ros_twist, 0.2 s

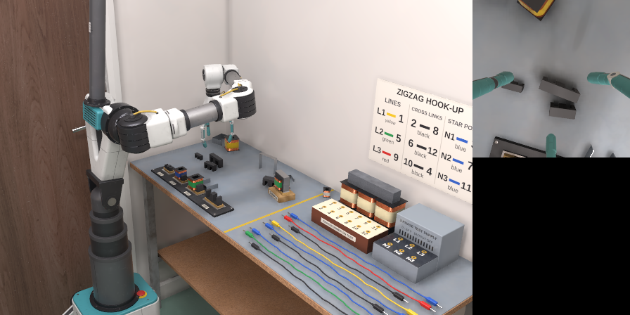R 549 107 911, 4 4 -100, -17 -99 -5, 113, tips 0 -64 200, 54 31 200, -54 31 200. Base. Camera -622 -1761 1837, 51 75 -42, 82 -57 0

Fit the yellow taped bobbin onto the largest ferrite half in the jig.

twist: {linear: {x: 0.196, y: 0.089, z: -0.005}, angular: {x: 0.01, y: -0.04, z: -0.23}}
gripper: {position: 0.113}
thumb: {thumb_x: 0.000, thumb_y: 0.006, thumb_z: 0.000}
index: {index_x: 0.000, index_y: 0.000, index_z: 0.000}
middle: {middle_x: 0.000, middle_y: 0.000, middle_z: 0.000}
cmd_vel: {linear: {x: 0.000, y: 0.000}, angular: {z: 0.00}}
